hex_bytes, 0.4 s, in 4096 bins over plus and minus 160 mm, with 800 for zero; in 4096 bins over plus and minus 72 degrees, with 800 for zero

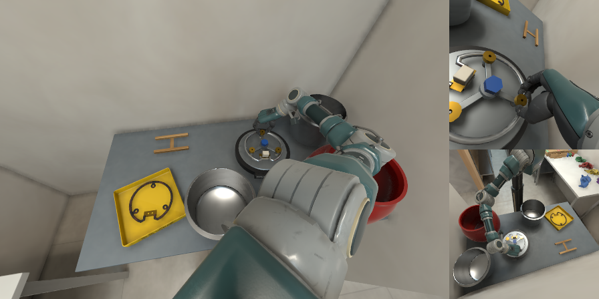R 187 631 531, 0 100 0, -99 0 10, 20, tips 15 30 124, 24 65 125, 7 65 125, -10 40 61, -21 39 55. Base. Head -48 56. Camera 734, 0 83 56, 100 0 0

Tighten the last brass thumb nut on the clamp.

80D7F57FF80B807C5DF378057F180B8008008008008008008028047D97F780E7DE800800800800800
